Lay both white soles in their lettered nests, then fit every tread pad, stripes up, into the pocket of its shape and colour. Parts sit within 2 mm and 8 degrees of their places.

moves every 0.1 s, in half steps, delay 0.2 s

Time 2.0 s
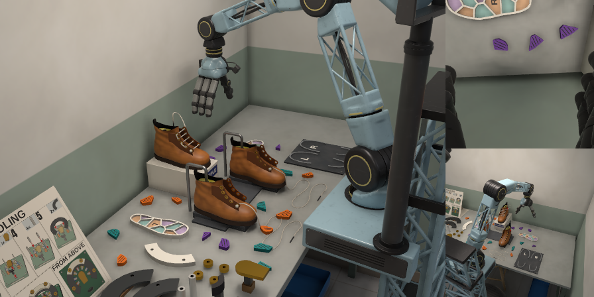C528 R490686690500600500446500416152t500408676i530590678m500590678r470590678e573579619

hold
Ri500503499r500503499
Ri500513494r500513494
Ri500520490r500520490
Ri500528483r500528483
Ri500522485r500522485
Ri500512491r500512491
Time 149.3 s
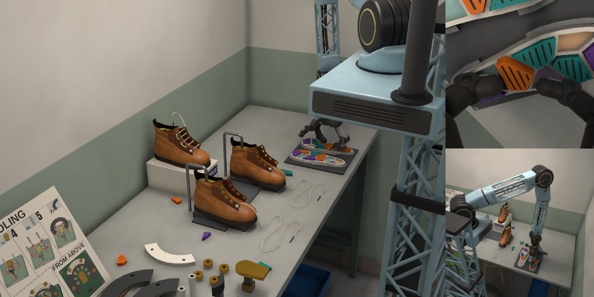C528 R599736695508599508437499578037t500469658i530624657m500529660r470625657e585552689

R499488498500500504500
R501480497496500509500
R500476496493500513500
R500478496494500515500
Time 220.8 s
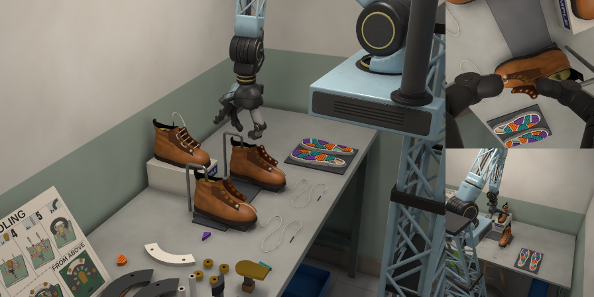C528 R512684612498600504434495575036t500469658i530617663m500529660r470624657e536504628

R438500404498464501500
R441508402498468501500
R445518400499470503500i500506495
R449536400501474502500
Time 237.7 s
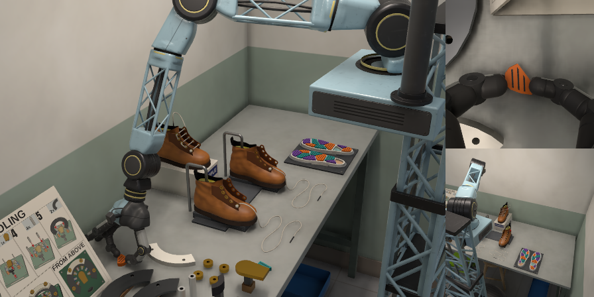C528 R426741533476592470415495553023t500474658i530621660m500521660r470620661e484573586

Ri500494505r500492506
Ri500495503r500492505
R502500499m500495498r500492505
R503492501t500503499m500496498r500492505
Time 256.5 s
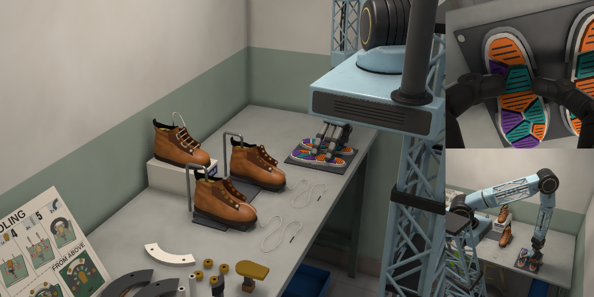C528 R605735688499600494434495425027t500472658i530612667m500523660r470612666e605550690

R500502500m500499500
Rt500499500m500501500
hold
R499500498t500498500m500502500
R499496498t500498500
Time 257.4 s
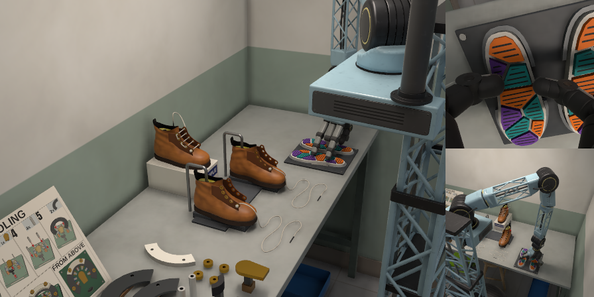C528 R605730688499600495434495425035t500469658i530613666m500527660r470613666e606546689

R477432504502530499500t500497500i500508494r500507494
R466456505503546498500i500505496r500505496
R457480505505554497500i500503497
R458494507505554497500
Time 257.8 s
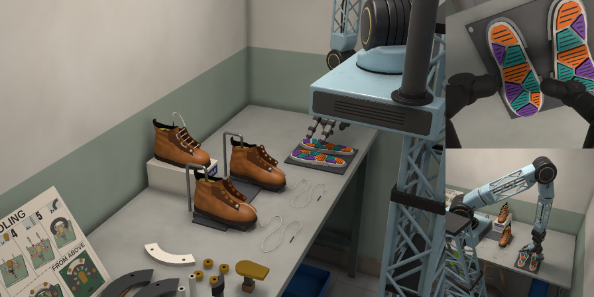C528 R600717689499600497420497440047t500463658i530623658m500534661r470622658e605532683

R471500505503538498500r500501500
R485500502502520499500i500504496
R496500500502508499500i500503497
R498500501
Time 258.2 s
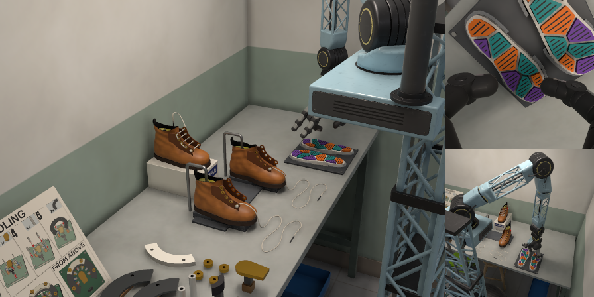C528 R594716690500600499406500465048t500463658i530621660m500534661r470625657e595531682

hold
Ri500503497
Rt500498503m500503503
R500492500t500494508i500503497m500506508
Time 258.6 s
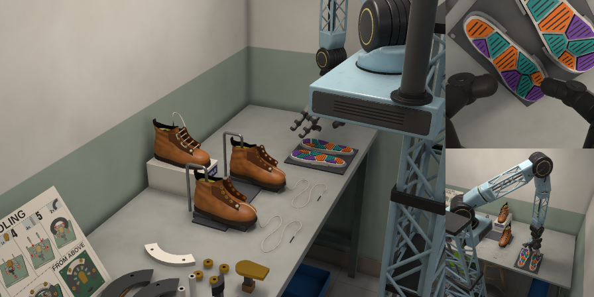C528 R594716690500600500406500466048t500463658i530620661m500534661r470625657e594531682

R500480500t500491513i500503497m500509513
R500466500t500491515i500503497m500506513
R501456497t500491510i500506494m500507508
R499450498m500507505
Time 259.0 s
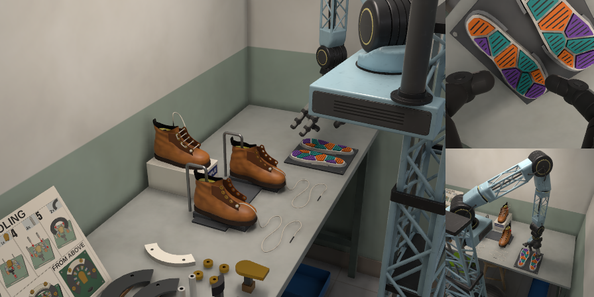C528 R594712690500600500406500466066t500454670i530618663m500544673r470625657e595528680

R500452500
R500462500t500499500
R500474500
R500486500t500499500
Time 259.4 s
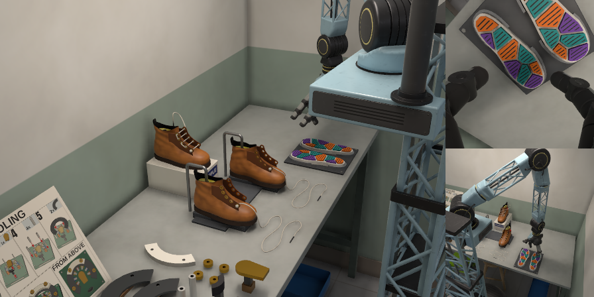C528 R594703690500600500406500466079t500448676i530619662m500550678r470625657e598519674

hold
hold
hold
hold
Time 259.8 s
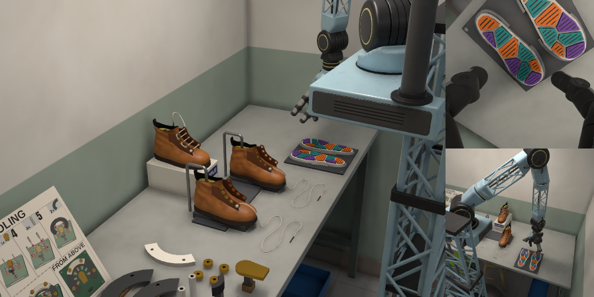C528 R594701690500600500406500466079t500448676i530619662m500550678r470625657e598517673

hold
hold
hold
hold
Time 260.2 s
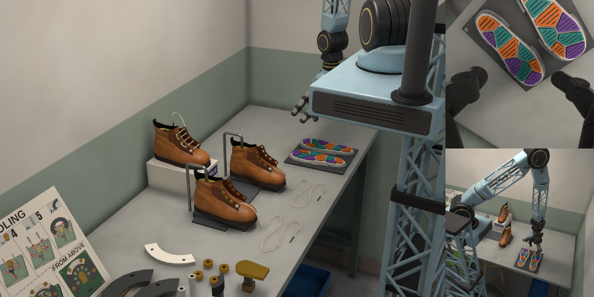C528 R594701690500600500406500466080t500448676i530619662m500550678r470625657e598517673

hold
hold
hold
hold
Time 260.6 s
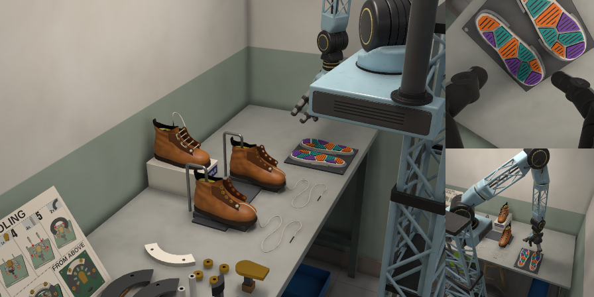C528 R594701690500600500406500466080t500448676i530619662m500550678r470625657e598517673

done
